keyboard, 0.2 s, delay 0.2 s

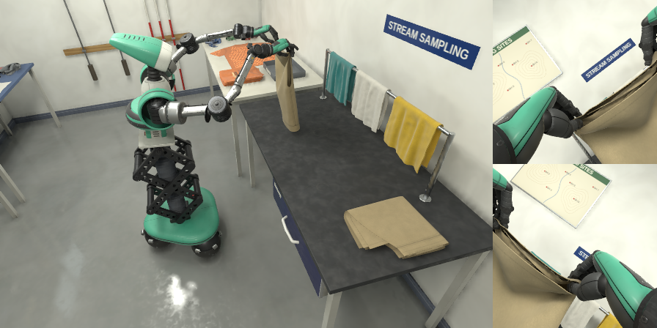R 182 536 1562, 61 71 36, 62 -71 35, 0, tips 16 39 125, 22 52 126, 4 49 126, -12 47 122, -28 83 110. L 132 533 1778, 71 71 -2, -71 71 2, 0, tips 16 -37 125, 21 -51 126, 3 -47 126, -12 -47 122, -27 -49 110. Base. Camera 1830, -4 62 78, 100 7 0

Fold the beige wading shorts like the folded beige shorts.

-
